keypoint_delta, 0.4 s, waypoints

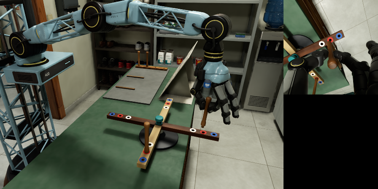R 239 384 669, 1 100 -4, 66 -4 -75, 8, tips 0 -17 175, 30 95 176, 0 15 177, -30 95 176. Base. Camera 574, 0 45 89, 100 0 0

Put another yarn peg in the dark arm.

R502505498506499493495500505t500512495i500500500m500482493r500500500 B500500500
